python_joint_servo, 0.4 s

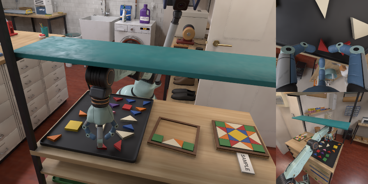R joints 69 53 22 14 93 -88, 293 -632 33, 6 -10 -99, 93 37 2, 38, tips 0 -28 133, 23 13 132, -23 13 132. Torso joints 50. Base. Camera 776 -973 547, -59 66 -47, 73 69 4
arm.servo_j([1.209, 0.930, 0.389, 0.241, 1.615, -1.537])
arm.gripper.move(0.038)
arm.move_thumb(0.000, -0.028, 0.133)
arm.move_index(0.023, 0.013, 0.132)
arm.move_middle(-0.023, 0.013, 0.132)
torso.move(0.050)
base.move(0.000, 0.000, 0.000)

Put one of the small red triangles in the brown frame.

arm.servo_j([1.208, 0.959, 0.349, 0.242, 1.634, -1.524])
arm.gripper.move(0.031)
arm.move_thumb(0.000, -0.021, 0.133)
arm.move_index(0.019, 0.011, 0.132)
arm.move_middle(-0.019, 0.011, 0.132)
